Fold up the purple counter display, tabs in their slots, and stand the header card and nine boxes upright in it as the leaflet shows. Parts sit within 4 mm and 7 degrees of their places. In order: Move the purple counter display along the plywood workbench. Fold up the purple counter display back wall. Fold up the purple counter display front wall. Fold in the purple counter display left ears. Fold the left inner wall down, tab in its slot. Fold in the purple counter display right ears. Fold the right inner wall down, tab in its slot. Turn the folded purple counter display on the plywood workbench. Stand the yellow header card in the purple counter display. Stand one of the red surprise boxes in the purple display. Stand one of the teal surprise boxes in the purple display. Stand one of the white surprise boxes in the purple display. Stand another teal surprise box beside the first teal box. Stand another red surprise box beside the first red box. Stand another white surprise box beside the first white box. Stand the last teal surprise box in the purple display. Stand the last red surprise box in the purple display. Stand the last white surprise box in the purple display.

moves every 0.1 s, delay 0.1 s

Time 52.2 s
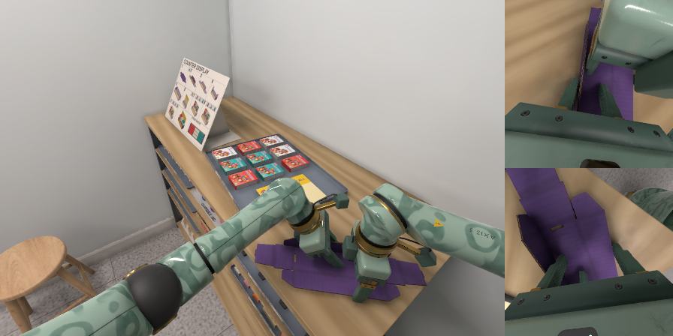C537 R557629322501600502479502402082e613569275 L553626333562577487478501403037e463592295 E507536

R500495507504501500500
R500494507505501500500
R500493507506502500500
R500494507507502499500
R500494507
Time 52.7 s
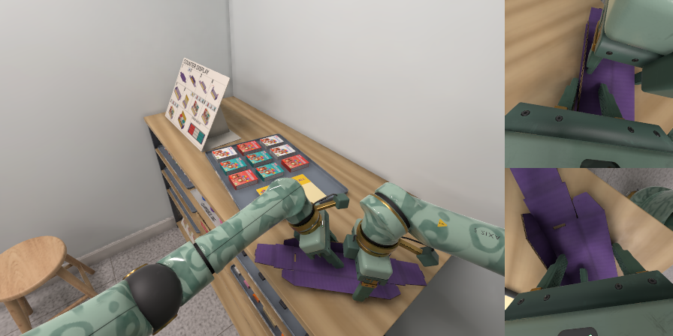C537 R557628322501600505479505402082e613569275 L553626333562577487477501403037e463592295 E507536

R500494507506501500500
R500494507506501500500
R501494506 L502502494
R501495501502502500500 L502502497
R502498496500502501500 L501502500
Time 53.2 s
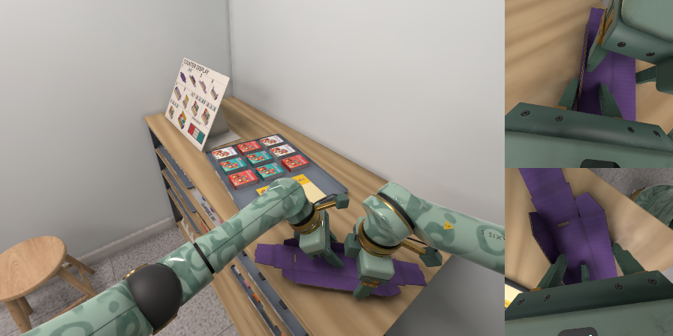C537 R557625322502600509479509403081e614568274 L553626333563577487477501403037e463592295 E507536

R500503491498501501500 L500502502
R499506491497501501500
R498509494497500501500
R500509500498500501500
R501506506 L500502499
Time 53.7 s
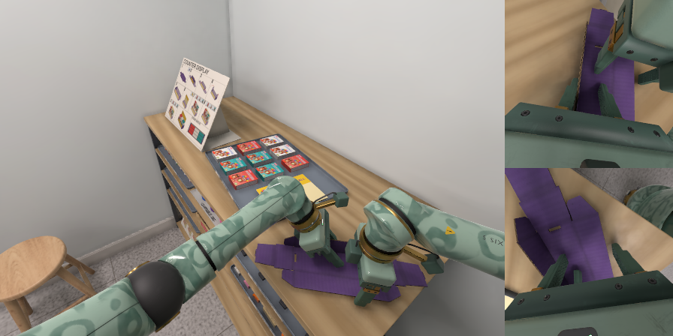C537 R557628319501600505478505403080e615569273 L554626334563576485476500403036e464591295 E507536

R501502510499500500500 L500502497
R500500510 L501502495
R499498509 L501502493
R499496509504501499500
R500494508506501499500
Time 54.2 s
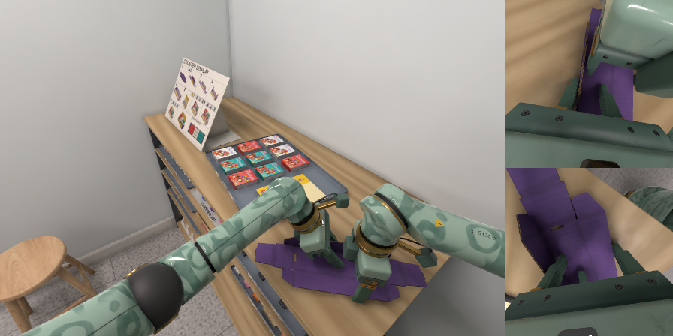C537 R557629322501600502478502402082e613570275 L553626333563577486477501403037e463591295 E507536

R500492507507501499500 L502502493
R501490508508501499500 L502502493
R501489508508501499500 L502502494
R501488508508501499500
R502488509509501499500 L501502496
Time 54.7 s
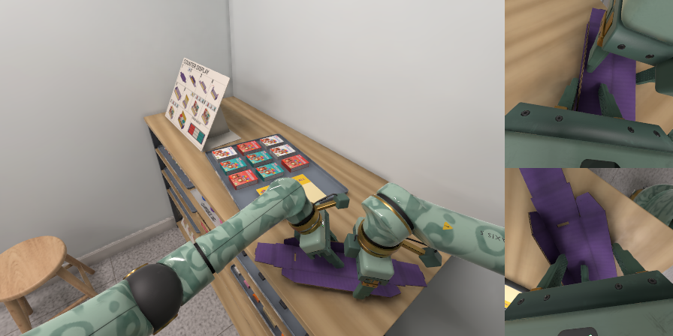C537 R557625322503599510479510403082e614568274 L553626334563577487477501403037e463592295 E507536

R502488509511502498500
R503488509510502498500 L501502497
R503490509508501499500 L501502498
R503493507
hold
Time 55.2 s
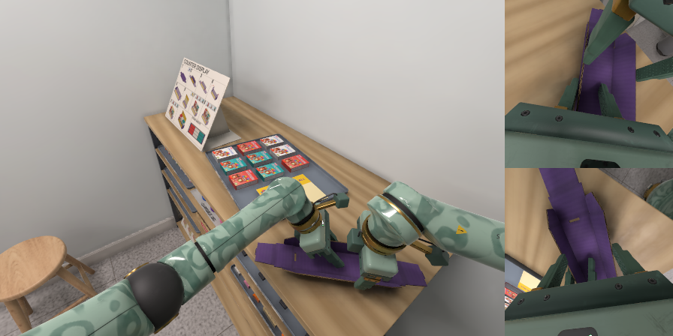C537 R558620325505597522479522405081e616566273 L554626334563577486477501403037e463591295 E507536

hold
hold
R502496506502496499500 L499502497499497500500
R504495509502492499500 L499502496499493500500
R504498510
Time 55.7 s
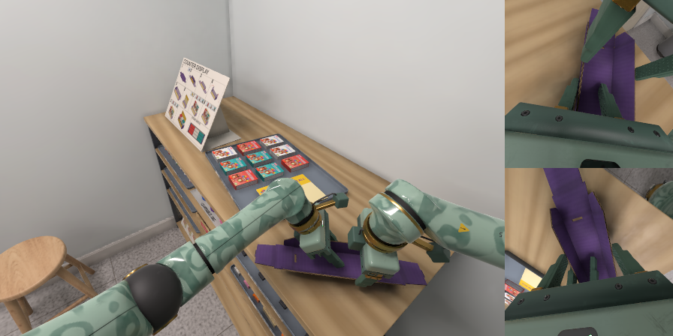C537 R558619326504597523482523404081e616566273 L553626334564576487480500402036e463592295 E507536

R504504509500498500500 L499502497500498501500
R503512508496499501500
R502518507492500501500
R501519506489500502500
R500517504488500502500 L500502499
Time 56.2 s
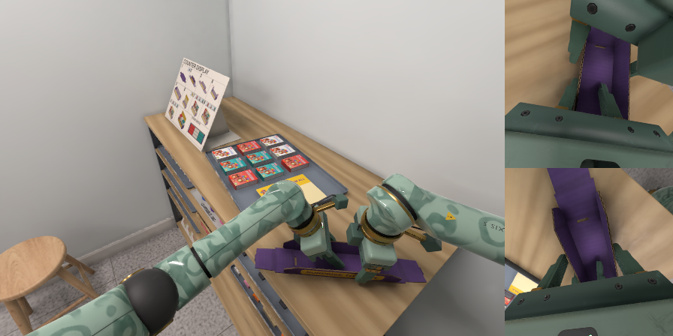C537 R560624330502599514486514402081e614567275 L553626333563577490484500401036e461593294 E507536

R500513502490500501500
R500508499493500501493 L500502500
R500504498 L499500501
R500502497499501500494 L499498502
R500500497 L500498503
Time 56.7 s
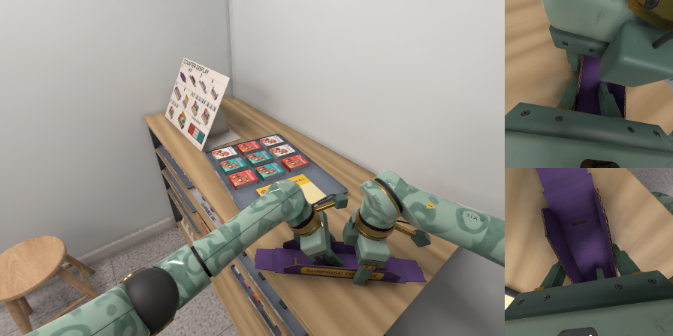C537 R560629330499600500486500401069e610568278 L553626334563577490484500401036e461593294 E507536

R500500498500500500490 L500496505
R500500499500500500490 L495488505
L489479505
L482473505
L476471505500500502528
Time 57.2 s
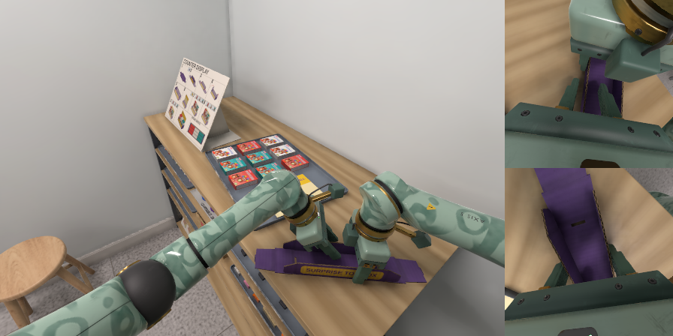C537 R560629329500600500485500401065e610568278 L550620336563577490484500401036e460591296 E507536

R500500500500500500490 L470483502502500513500
L466497497504501525525
L466503495504501532500
R500500499 L466503496504500533500
L465502497505500532500
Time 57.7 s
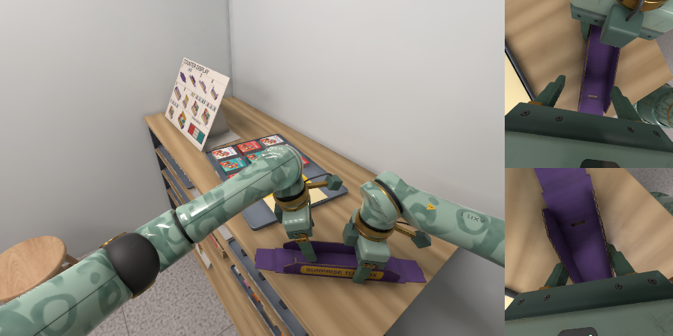C537 R560629329500600500485500401064e610568278 L533615336532595495484500401082e454583303 E507536

L467501497504500528500
L479500497502500518500
hold
hold
L500499500
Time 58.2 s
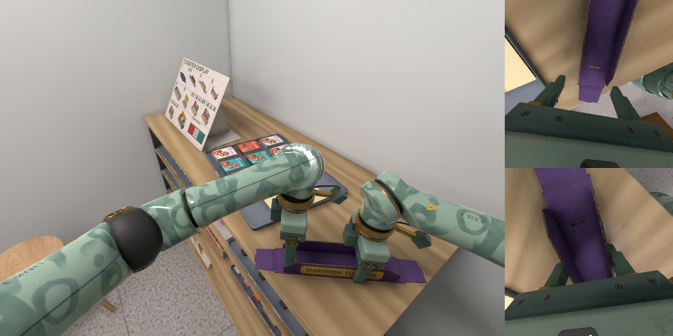C537 R560629329500600500485500401064e610568277 L522616335500600500484500401082e456574308 E507536

L499501499
L497512495500497500500e498511495
L496524491500493500500
L497526492
L499521497
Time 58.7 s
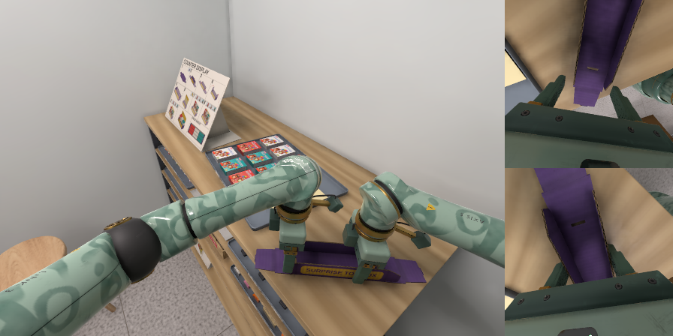C537 R560630329500600500485500401064e610568278 L522623333500600500490500401082e455578306 E507536

L500512499
hold
hold
L500499500500500500473
hold
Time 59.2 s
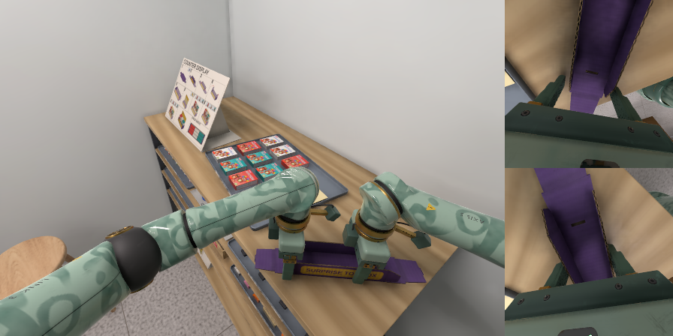C537 R560630329500600500485500401064e610568278 L521627333500600500490500401082e455581304 E507536

hold
hold
L500500499501500500490
L501500499501500500490
L503499499500500500490
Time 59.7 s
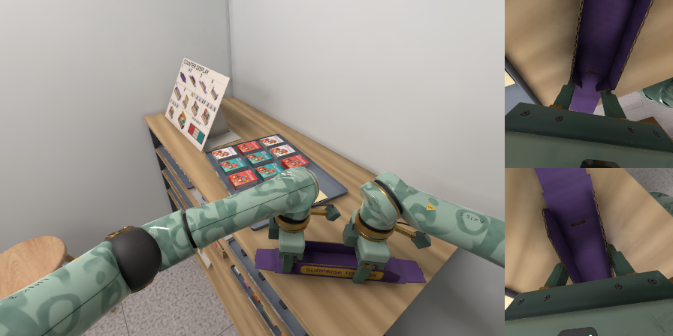C537 R560630329500600500485500401064e610568278 L522627333500600501490501401046e455581304 E507536

L506499499499500500490
L508499499500500500472
L511500498
L511500498500500500505
L512499498
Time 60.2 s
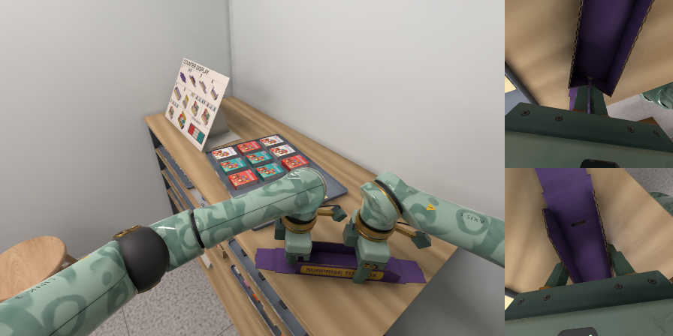C537 R560630329500600500485500401064e610568278 L525627332500600500490500400006e458581304 E507536

L512499499500500500520
L511499499
L507500499
L505498499500500499500
L503494499
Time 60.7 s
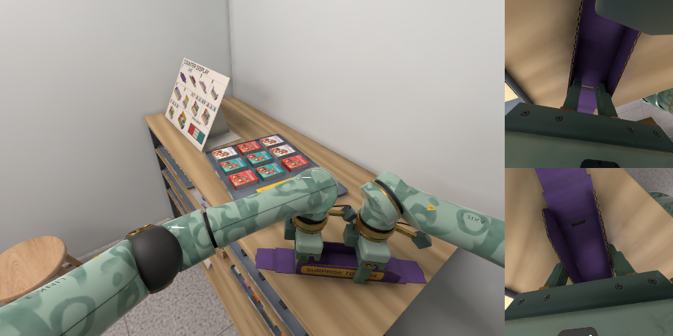C537 R560630329500600500485500401064e610568277 L530627332499600500490500400027e463579303 E507536

L501485499
L500477499
L498475500
L494478500500500500522
L481485502
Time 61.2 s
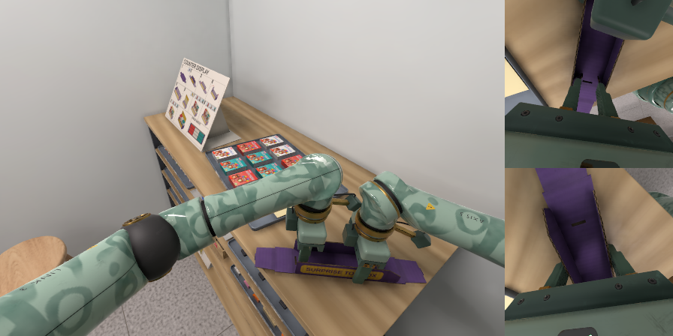C537 R560630329500600500486500401064e610568278 L530618332500600500490500400029e463575305 E507536

L467493503500500500520
L460504504e463510503
L461511503e466514499
L476510501
L491504500
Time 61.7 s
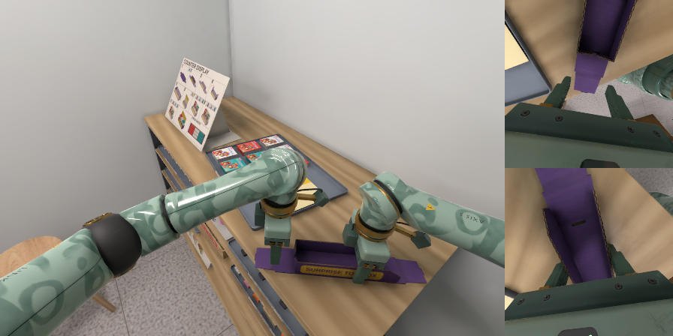C537 R560630329500600500485500401064e610568278 L513618334501600501490501400063e447577307 E507536

hold
hold
L489513502
L479526504500501501500
L483526502
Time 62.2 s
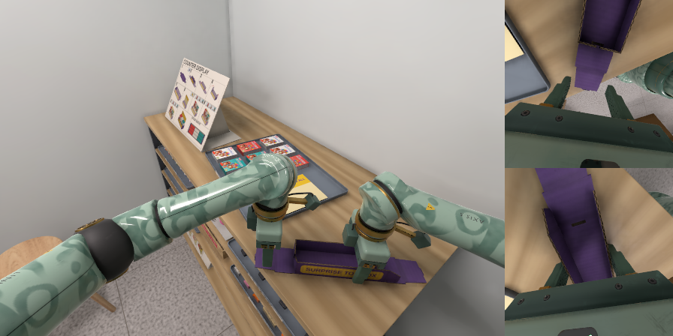C537 R560630329500600500485500401064e610568278 L509622334500600500490500400063e444579307 E507536

L494518500500501500500
L500510500
L500505500
L500501500
hold
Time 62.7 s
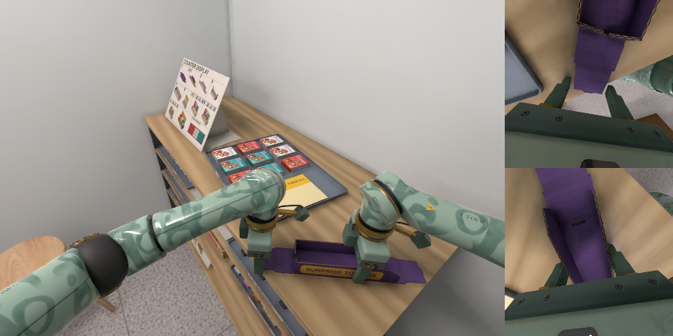C537 R560630329500600500485500401064e610568278 L506629335500600500489500401063e441585304 E507536

L500500499500500500495
hold
hold
hold
L500500500500500500496
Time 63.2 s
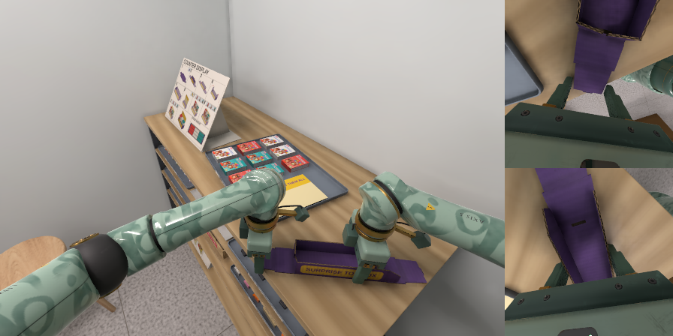C537 R560630329500600500485500401064e610568278 L506629335500600500489500401058e441585304 E507536

hold
L500500500500500500493
hold
L500499500
L500496500500500502500
L500492500500500504500
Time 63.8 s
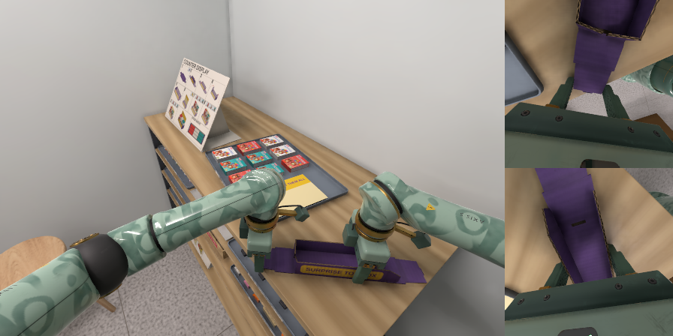C537 R560630329500600500485500401064e610568278 L506629335500600500489500401053e441585304 E507536

L502487499501499507500
L504483499501499509500
L508479499501500511500
L511477498501500511500
L516477497501500507500
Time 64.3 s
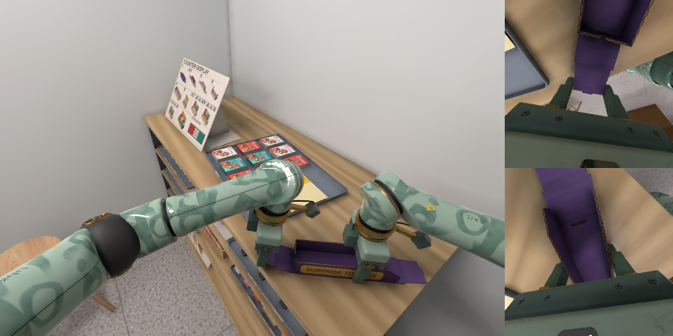C537 R560630329500600500485500401064e610568277 L508622335486599501489500401053e448576308 E507536

L520480497
L522485497e522491499
L523490497
L523494497
L520498497
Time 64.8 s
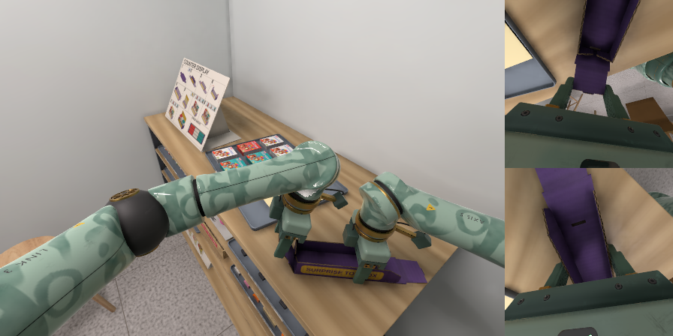C537 R560630329500600500485500401064e610568278 L517613334479598502489500401053e460566309 E507536

L512500498
hold
hold
hold
L501502499500500500517
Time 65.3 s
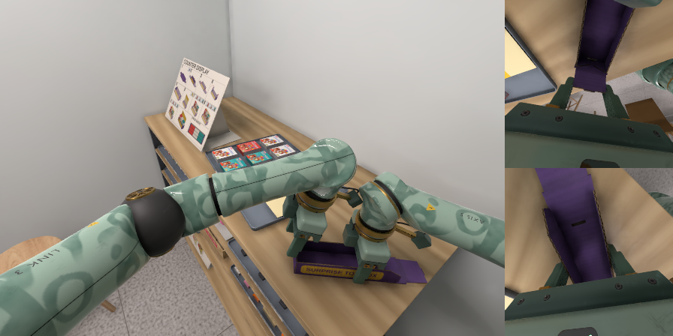C537 R560630329500600500485500401064e610568278 L523611333479598502489500401053e465565308 E507536

L501500499
L500495500
L498491500500498499500
L489494500499485495500
L478499500497469491495
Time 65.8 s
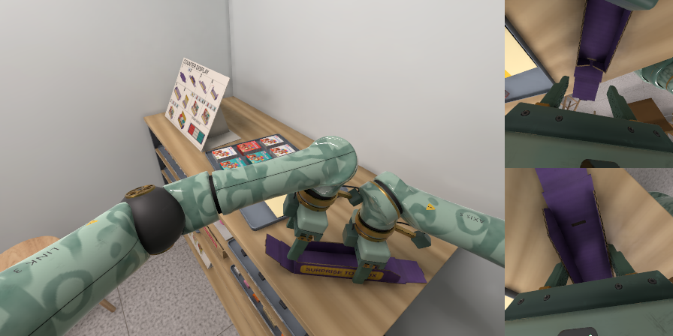C537 R560630329500600500485500401064e610568278 L522610333479598502490500400070e465564309 E507536

L474502501496459489500e455507508
L476503500495456488492e455511504
L479504500495456488500e454513500
L480504501495456488491e454514497
L479505503495455488500e453516493
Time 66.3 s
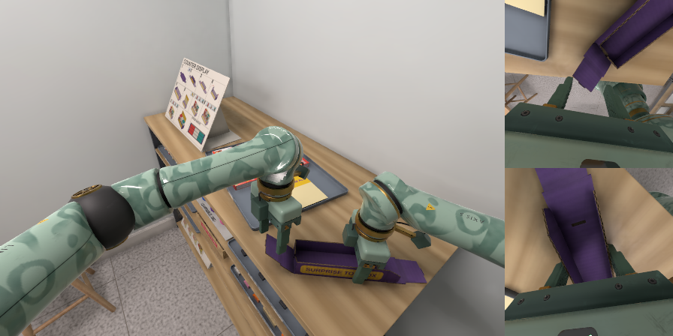C537 R560630329500600500485500401064e610568278 L511611333503599489555489417057e443567312 E507536

L479507504495455488494e454518488
L478510504495457488500
L477512504496461490500
L485508502498476494500
hold
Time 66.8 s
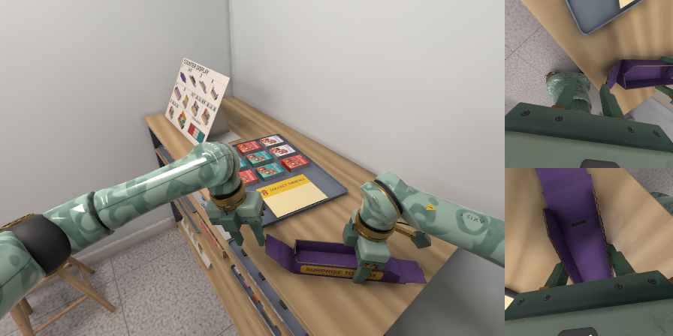C537 R560630329500600500485500401064e610568278 L500615335531595495593468482042e419576305 E507536

hold
hold
hold
hold
L501510500500500498500
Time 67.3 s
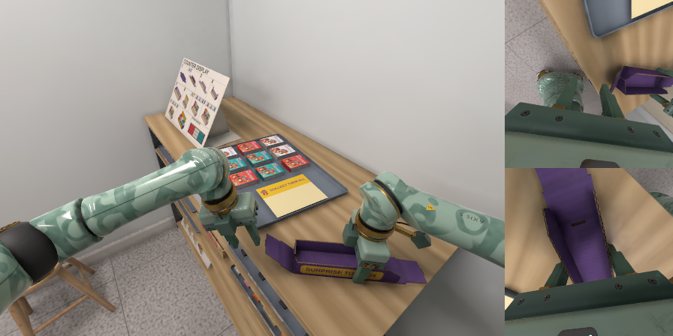C537 R560630329500600500485500401064e610568278 L499616335534594497594466490042e417577304 E507536

L503518500500500496500
L512511498500500498500
L522498497500500501500
L526488497500500502500
R501500500500500500507 L526484497500500502500
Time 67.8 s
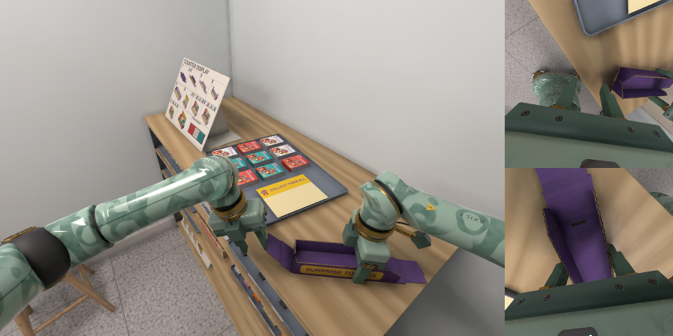C537 R560630329500600500485500401064e610568278 L505620335535593496593464490042e420580303 E507536

L526485497500500502500
R500500500500500500510 L526490497501500503500
L526495497
R499499499500500500493 L525499496500500502500e526500503
L522503497
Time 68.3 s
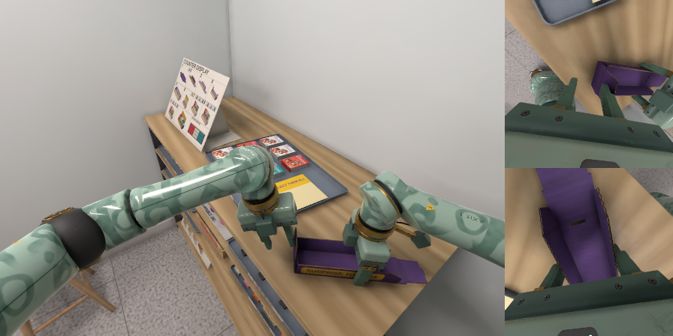C537 R560630329500600500486500401075e610568278 L519614333531595497594468489042e433575308 E507536

L518506498
L513507498501500501500
L509509498501500503497
L506510498501500506500
L504511499501500509497
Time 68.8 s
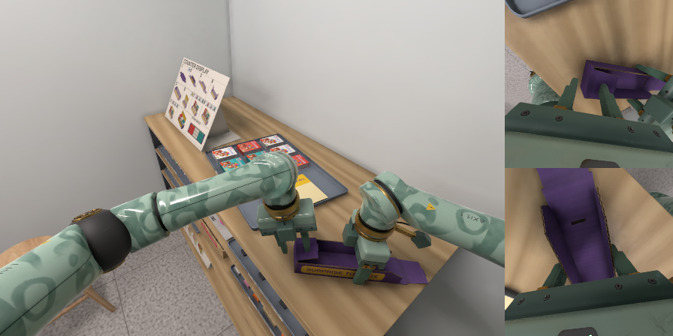C537 R560629329500600500486500401068e610568278 L527618332527596497596473489039e443576308 E507536

R500500500500500500503 L504511499501500511500
L504512499501500513500
L503512499501500514500
R500499500500500500492 L502511499502500514496
L500509500502500509500
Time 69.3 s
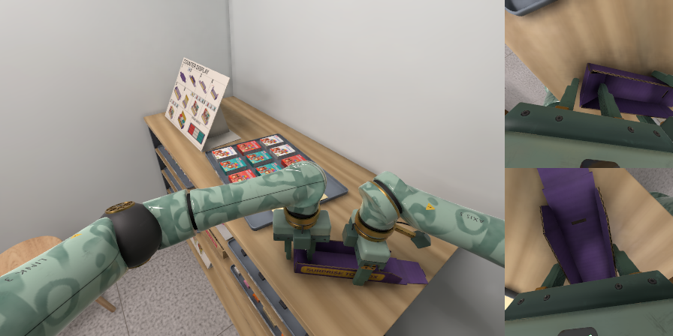C537 R559629329500600500486500401071e610568278 L528624332505600499599495489032e455572308 E507536

R500499499500500500495 L499507500501500503493
L497503500500500500500
L495501500500500500493
L494500500
L493499501500500501490
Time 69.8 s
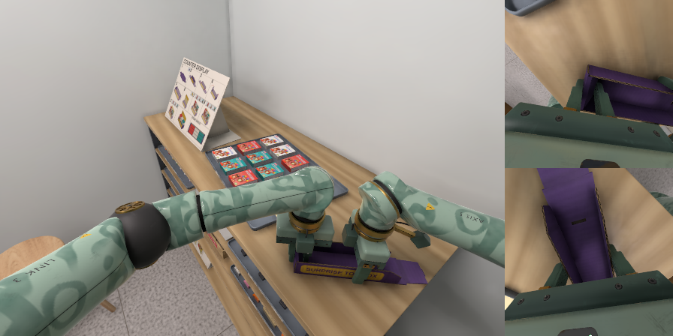C537 R559629329500600500486500401064e610568278 L528626332501600500599499489020e459572308 E507536

R502499500500501500500 L492499501
R501500500 L492500501
L492500501
L493500500
L494501501
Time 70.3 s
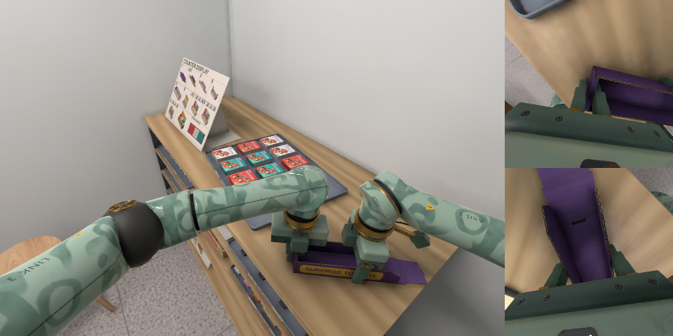C537 R559629329499600500486500401064e610568278 L525626332500600500599500489012e456572308 E507536

L495503501
L495504501
L496505501500499501503
L500504500
L505502499
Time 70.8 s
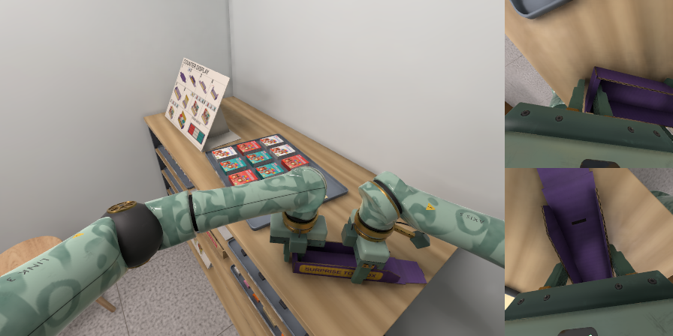C537 R559629329499600501486500401064e610568278 L525627332500600500599500489016e456572308 E507536

L505501499500500500500
hold
L500499500
hold
R499499499500499500510 L500499500500500500492
R496498500500497500505
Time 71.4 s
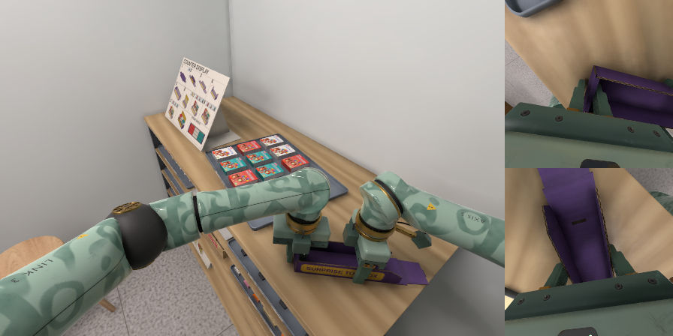C537 R560629329500600500485500401064e610568277 L526627332500600500599500489013e458572308 E507536

R498496500500495500509
R514496498500496500500
R535497496
R548498495
R546499495
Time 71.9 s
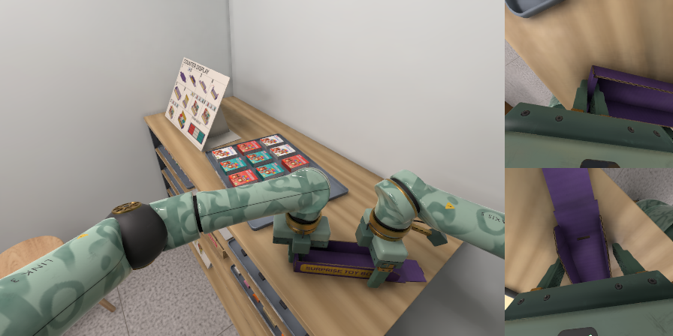C537 R568628328500600500491500400082e614566275 L526627332500600500599500489008e458572308 E507536

R529499497
hold
hold
R499499500500500499473
hold
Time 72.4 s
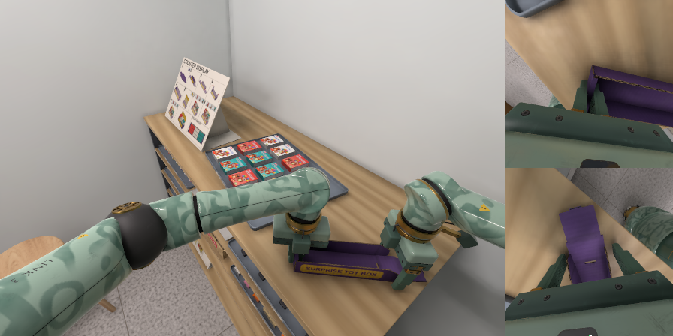C537 R579628327500600500491500400082e620565268 L526627332500600500599500489008e458572308 E507536

hold
hold
R500500499500500500490
R498500499500500500490
R496500500500500500490
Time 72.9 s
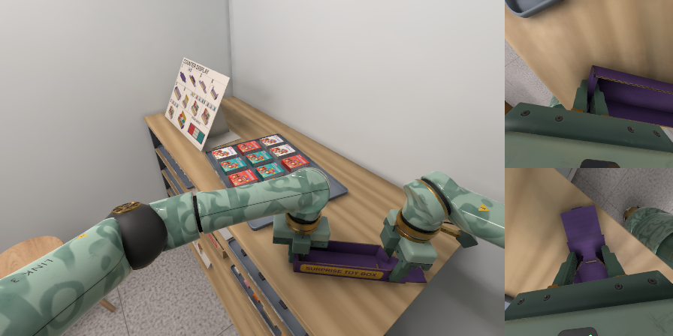C537 R579628327500600500490500400046e620565269 L526627332500600500599500489008e458572308 E507536

R494500500500500500490
R493500500500500501472
R490499500
R492499500500500500500
hold
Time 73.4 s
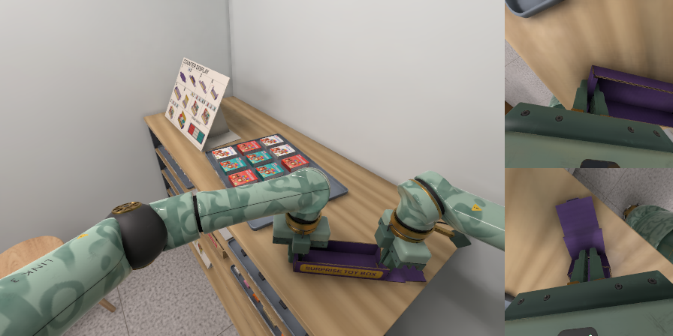C537 R575628327500600500490500400006e619565270 L526627332500600500599500489008e458572308 E507536

hold
R492499500500500500506
R485499501500500500522
R485500501 L500500500
R491500501
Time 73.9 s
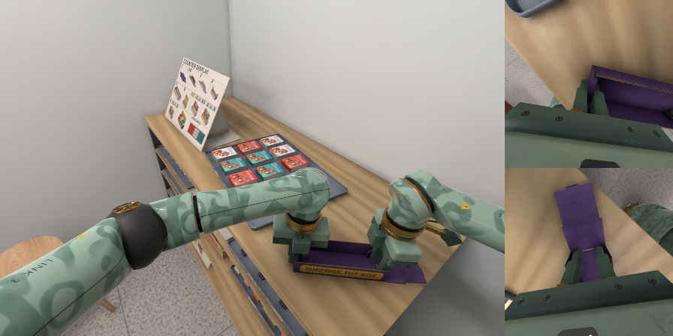C537 R571628328500600500491500400028e617565272 L526627332500600500599500489008e458572308 E507536

R496498500
R499494499
R500485499
R500478499 L499500499500500500500
R502476500
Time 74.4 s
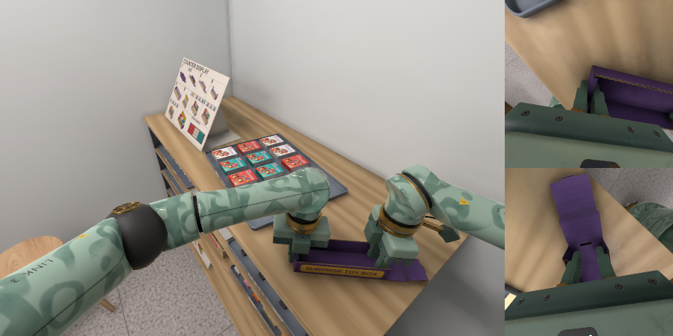C537 R570624328500600500491500400028e616564273 L527627332500600500599500489008e458572308 E507536

R506478499500500500522
R519484498 L500500500
R532493496500500500517
R539504496
R539511496
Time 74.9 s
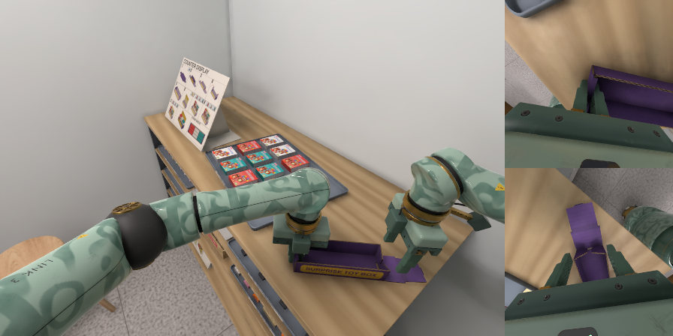C537 R579616327500600501491501400063e621559270 L526627332500600500599500489008e458572308 E507536

R525509498
hold
hold
hold
R512514499
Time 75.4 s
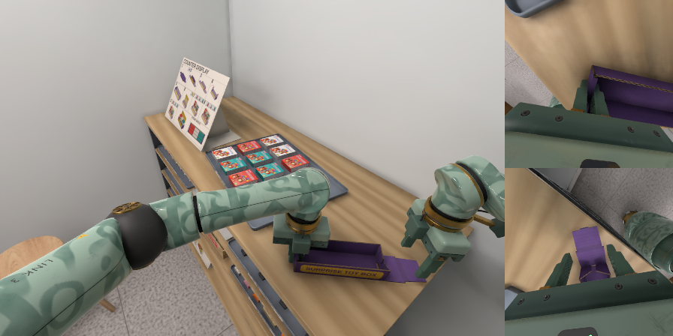C537 R588619326500600500491500400063e625559264 L526627332500600500599500489008e458572308 E507536

R522526499
R518526499
R506517500
R500509500
R499505499
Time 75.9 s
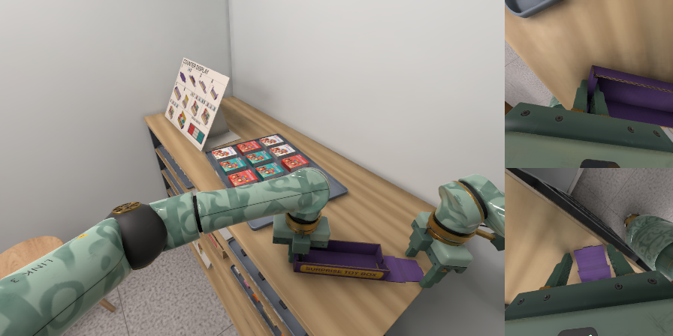C537 R594629326500600500491500400063e625563262 L526627332500600500599500489008e458572308 E507536

R500502499
R500501499500500500496
hold
R500501500
hold
hold
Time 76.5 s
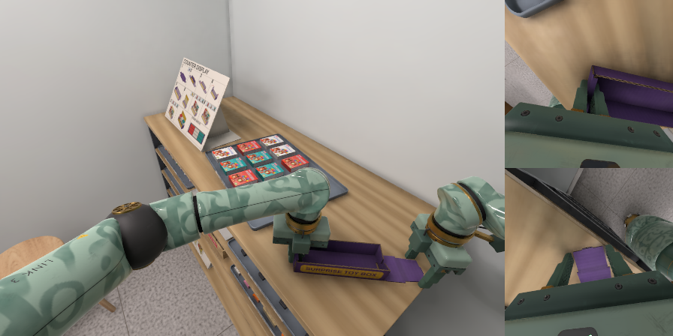C537 R594630326500600500491500400059e625563262 L526627332500600500599500489008e458572308 E507536

R500501500500500500495
hold
hold
R500501500501500500493
hold
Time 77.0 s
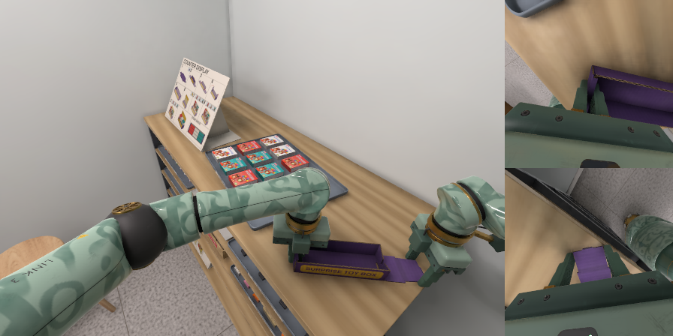C537 R594630326500600500491500400053e625563262 L526627332500600500599500489008e458572308 E507536

R500500500
R500497500500500499500
R499493500500500496500
R498487500500500493500
R496483500500500490500
R492479501499500489500
